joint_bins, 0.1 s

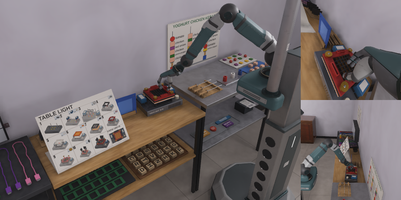R joints -38 46 105 -11 14, 526 389 140, -3 17 -99, 90 44 5, 31, tips 15 24 125, 24 70 126, 6 70 125. Torso joints 733. Base. Camera -704 1293 1033, 71 -46 -54, -56 -83 -3

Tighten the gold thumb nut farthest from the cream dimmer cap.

127 135 110 140 106 84 128 128 128 128 128 128 128 128 128 128 128 128 128
